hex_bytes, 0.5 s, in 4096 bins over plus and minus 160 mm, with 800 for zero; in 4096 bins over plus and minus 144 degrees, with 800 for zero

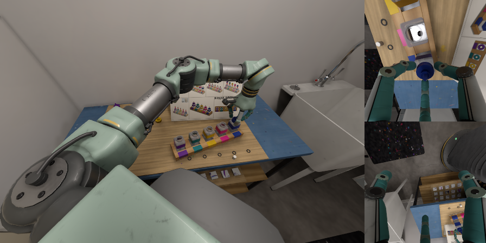R 518 281 -43, 0 100 0, -84 0 54, 142, tips 0 -82 147, 71 41 147, -71 41 147. L 270 437 423, 0 100 0, -60 0 80, 43, tips 0 30 147, 26 -15 147, -25 -15 147. Base. Head 32 47. Camera 559, 0 73 68, 100 0 0

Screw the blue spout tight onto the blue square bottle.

8008008008008008000008008008008008008008008008007F57FD8007FF80160BB20800800800800800800800800800800800800800800
